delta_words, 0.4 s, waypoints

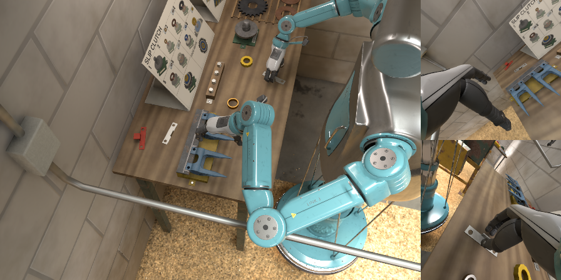R 195 1374 1043, 1 100 0, -55 0 -84, 19, tips 15 30 125, 21 64 126, 4 64 126. L -22 1087 597, 0 100 0, 97 0 -24, 96, tips 15 12 123, 21 -106 124, 4 -106 125. Base. Camera 2256, -4 88 48, 100 5 0

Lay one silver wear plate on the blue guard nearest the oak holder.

R down 6 tipaway 0 close 3t500503500i500497500m500497500 L right 0 B500500500
